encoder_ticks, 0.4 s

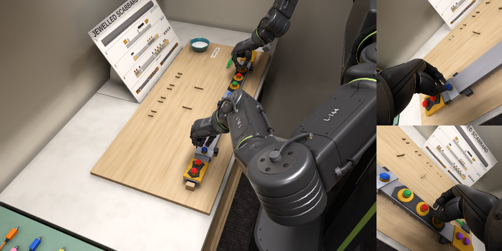R joints 93 55 -127 134 25 -65 101, 420 -182 92, 0 0 -100, 100 1 0, 2, tips 12 32 104, 20 48 106, 5 45 105, -8 34 55, -18 33 50. L joints 77 69 -108 133 26 -64 85, 421 227 93, 0 0 -100, -100 -1 0, 4, tips 13 -31 105, 20 -47 106, 6 -48 105, -8 -34 56, -18 -32 50. Torso joints 732. Base. Camera 237 763 744, 28 -64 -71, -93 -37 -3
3108,2675,602,3567,2334,1303,3192,2,12,32,104,20,48,106,5,45,105,-8,34,55,-18,33,50,2922,2828,820,3567,2342,1322,3020,4,13,-31,105,20,-47,106,6,-48,105,-8,-34,56,-18,-32,50,732,0,0,2048

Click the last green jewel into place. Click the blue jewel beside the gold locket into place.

3079,2772,642,3569,2335,1340,3101,4,12,31,105,20,48,105,5,47,105,-9,34,56,-18,33,51,2922,2828,820,3565,2342,1322,3019,3,13,-31,105,21,-47,105,6,-48,105,-8,-34,56,-18,-32,50,732,0,0,2048
